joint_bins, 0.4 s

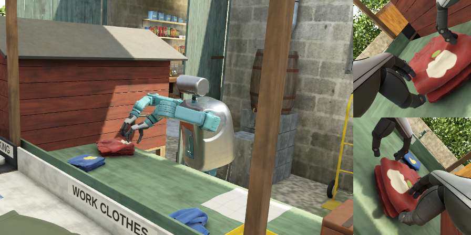R joints 111 62 -97 124 68 -44 33, 530 -160 93, 14 12 -98, 75 64 18, 47, tips 15 16 124, 21 77 125, 4 78 126. L joints 123 12 -107 118 51 -86 112, 523 -4 95, 23 0 -97, -97 1 -23, 46, tips 16 -16 124, 21 -77 125, 4 -78 125. Torso joints 170. Base. Camera 984 2136 718, -32 -93 -20, -95 31 6

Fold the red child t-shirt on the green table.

157 114 129 112 168 95 123 126 128 128 128 128 128 128 128 128 128 139 139 149 110 172 138 86 125 128 128 128 128 128 128 128 128 128 125 128 128 128
